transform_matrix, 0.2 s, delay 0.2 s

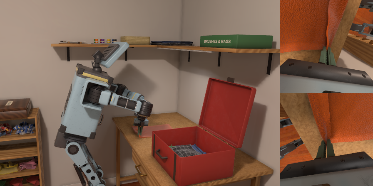R 404 -5 33, -12 -1 -99, 99 -1 -12, 6. L 424 216 34, -54 -1 -84, -84 0 54, 3. Base. Camera -112 -1792 767, 27 94 -21, 96 -27 2
right matrix: 0.009 0.993 -0.120 0.404 1.000 -0.010 -0.005 -0.005 -0.006 -0.120 -0.993 0.033; gripper: 0.006
left matrix: 0.005 -0.844 -0.536 0.424 -1.000 -0.003 -0.005 0.216 0.003 0.536 -0.844 0.034; gripper: 0.003
base: 0.000 0.000 0.000

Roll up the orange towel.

right matrix: 0.010 0.990 -0.143 0.404 1.000 -0.011 -0.004 -0.005 -0.006 -0.143 -0.990 0.032
left matrix: 0.005 -0.816 -0.578 0.428 -1.000 -0.003 -0.005 0.216 0.003 0.578 -0.816 0.027; gripper: 0.000
